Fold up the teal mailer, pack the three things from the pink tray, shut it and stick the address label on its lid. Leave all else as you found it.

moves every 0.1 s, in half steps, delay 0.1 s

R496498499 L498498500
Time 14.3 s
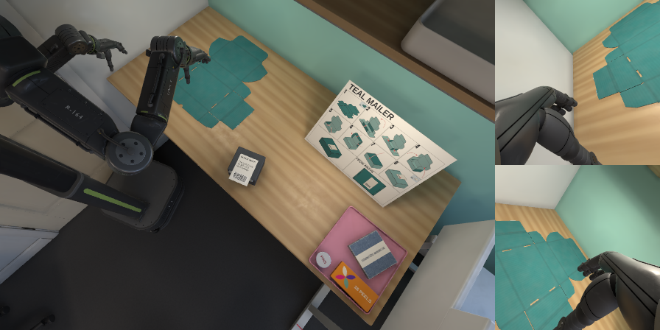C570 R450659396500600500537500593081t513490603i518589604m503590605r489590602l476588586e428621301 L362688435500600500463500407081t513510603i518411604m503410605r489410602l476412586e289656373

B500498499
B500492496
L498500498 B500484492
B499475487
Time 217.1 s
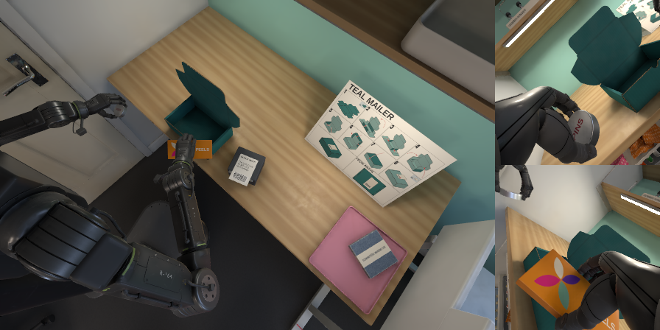C570 R439693337497591540494460591063t512502605i517577605m503577605r489577602l478572593e465656225 L370693377531591527432541439048t512490605i517430605m504429605r489435602l477434592e279651314

hold
Lt502472494i499515498m501511498r501502500
Lt502471493
hold
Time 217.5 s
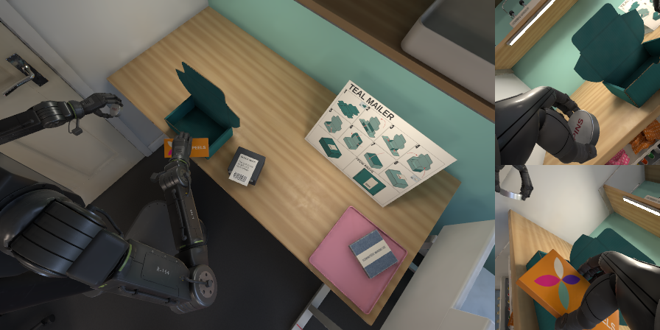C570 R438693337497591540493459591063t512502605i517577605m503577605r489577602l478572592e463656227 L368693377530591527433541438048t512490605i517430605m504429605r489436602l477434592e275651313

hold
L508500499500504502500
L527502498499510504500
Rt500534495i500480499m500490500r501494501l499501499 L555506498497522508500t502472494
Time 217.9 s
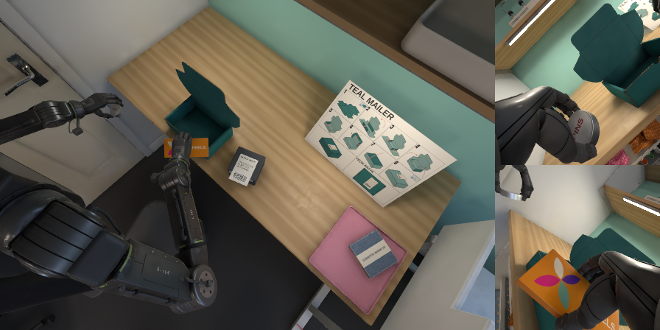C570 R437693337497591540493459591063t512502605i517577605m503577605r489577602l478572593e463656227 L369693377530592527432540439048t513490604i517430605m504429605r489436602l477434592e275651314

L576508494496530512500
L594510495496538514500t502474494i499514498
L602512496498542516500t501474495m501510498r500501500
Rr501495500 L607512497498546518500t501475495
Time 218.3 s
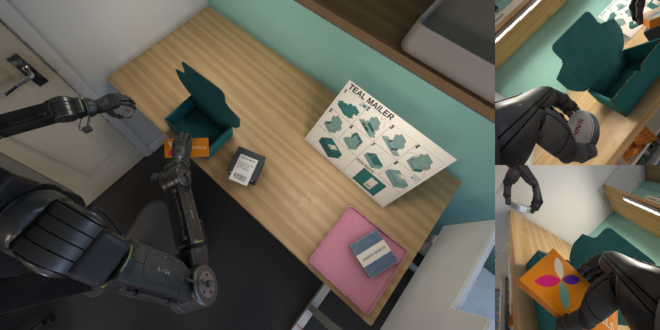C570 R437693337497591540493459591063t512501605i518577605m503577606r490577603l478571593e463656227 L381695377528594521420534451048t513490605i517430605m504429605r489436602l477434592e281652325

L610512495499546518500i499513499
L610514495499546520500
L610514495501546520500
L607516499503544521500
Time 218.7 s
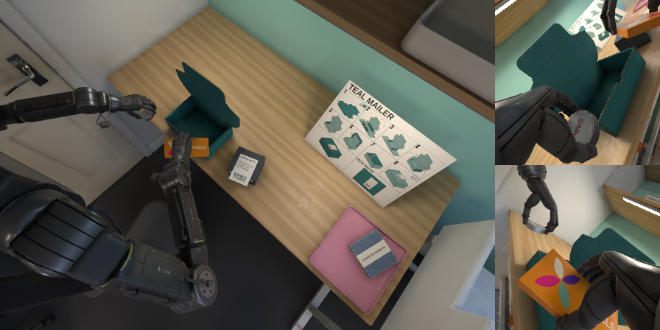C570 R437693338497591540493459591063t512501605i518577605m503577606r490577602l478571593e463656227 L399698376522597513407525473048t513490605i517430605m504429605r489436602l477434592e295652342

L603518500503544521500t501473494i499515498m501511498
L596520503505540525500
L588522504506538527500
L574528504507532525500
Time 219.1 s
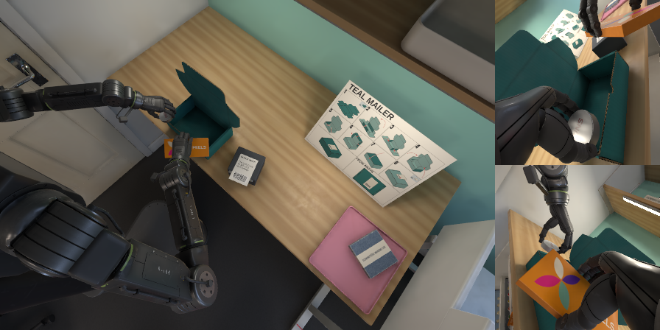C570 R437693337497591540493459591063t512501605i518577605m503577606r490577602l477571593e463656227 L416702377512599511401512497048t513490605i517430605m504429605r489436602l477434592e314650353

L556538504507524521500
L532560500506514513500
L514582500
L502592498502502502500
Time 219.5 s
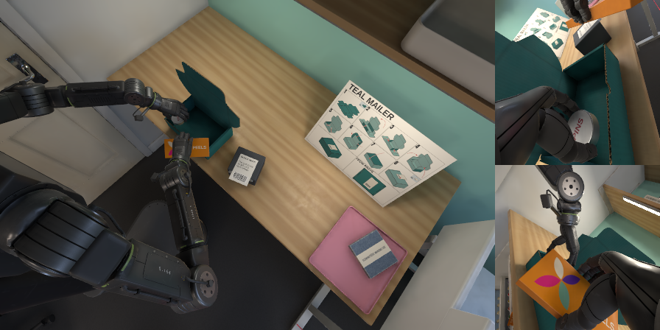C570 R438693337497591540493459591063t512501605i518577605m503577606r490577602l477571593e463656227 L425709377502599514401501510048t513490605i517430605m504429605r489436602l477434592e330648356

Rt502534495 L498590498
L498576500
L498558498t500479497i499511499m500508499
L498536498t500493500i500504500m500503500
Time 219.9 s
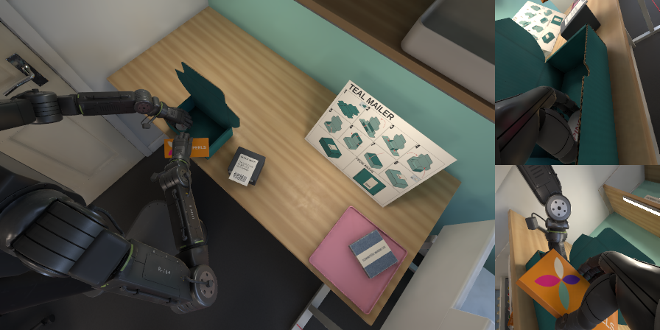C570 R438693337497591540493459591063t512501605i518577605m503577606r490577602l477572593e463656227 L425724377501599513401500511048t513490605i517430605m504429605r489436602l477434592e337651352

Lt500501500i500499500m500499500r500499500l500499500
Lt500501500i500498500r500498500l500498500
Lt500501500i500498500m500498500r500497500l500497500
Lt500501500i500497500m500497500r500497500l500497500
